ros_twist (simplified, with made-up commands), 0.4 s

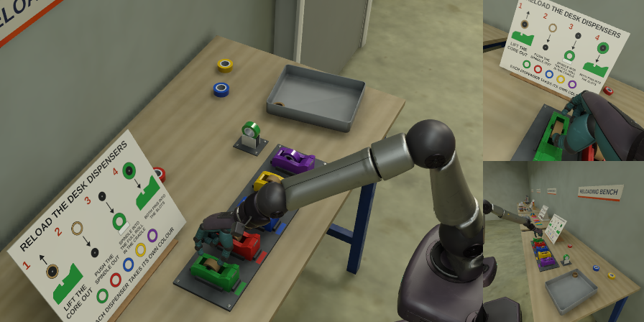R 560 332 83, 3 31 -95, 100 -1 2, 24, tips 15 20 125, 15 74 125, 6 44 74, -10 40 66, -21 39 60. Base. Camera -3 1179 1440, 35 -61 -72, -87 -50 0

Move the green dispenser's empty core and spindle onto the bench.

twist: {linear: {x: 0.001, y: 0.000, z: -0.001}, angular: {x: -0.01, y: 0.00, z: 0.00}}
gripper: {position: 0.024}
thumb: {thumb_x: 0.000, thumb_y: 0.000, thumb_z: 0.000}
index: {index_x: 0.000, index_y: 0.000, index_z: 0.000}
middle: {middle_x: 0.000, middle_y: 0.000, middle_z: 0.000}
ring: {ring_x: 0.000, ring_y: 0.000, ring_z: 0.000}
little: {little_x: 0.000, little_y: 0.000, little_z: 0.000}
cmd_vel: {linear: {x: 0.000, y: 0.000}, angular: {z: 0.000}}
